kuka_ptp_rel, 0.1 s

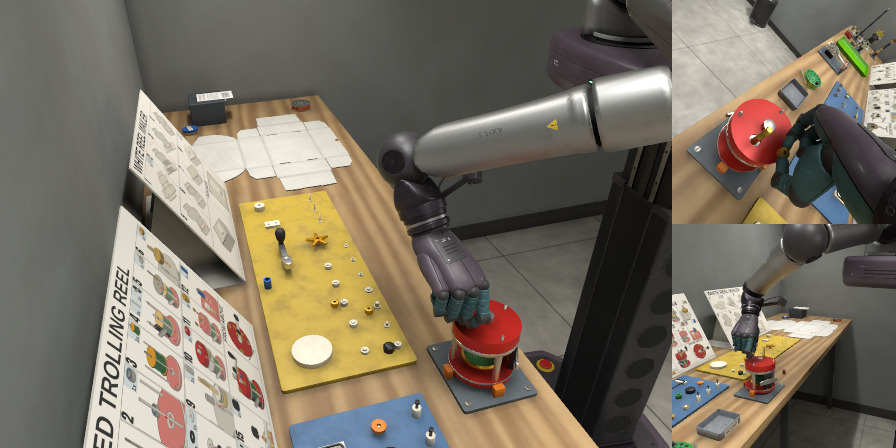R joints -69 103 -65 97 -53 -99 32, 392 241 103, -1 0 -100, -37 93 1, 3, tips 17 33 106, 18 58 108, 6 44 64, -10 42 57, -22 41 52. Torso joints 887. Base. Camera 629 773 614, -11 -84 -53, -99 15 -3

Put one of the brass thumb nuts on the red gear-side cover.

GRIP(0.0)
SET_thumb({thumb_x 0.2, thumb_y -1.1, thumb_z 0.4})
SET_index({index_x -1.1, index_y 0.9, index_z 0.4})
